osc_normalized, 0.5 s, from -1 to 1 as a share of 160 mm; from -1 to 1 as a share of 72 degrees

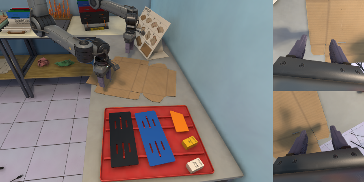R 335 -232 85, 0 9 -100, 0 -100 -9, 60. L 306 159 86, 0 -9 -100, 0 -100 9, 60. Base. Camera 742 -851 657, -25 71 -66, 92 38 5

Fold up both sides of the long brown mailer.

[0.000, 0.000, 0.000, 0.000, 0.000, 0.000, -0.28, 0.000, 0.000, 0.000, 0.000, 0.000, 0.000, -0.28, 0.117, -0.177, 0.129]
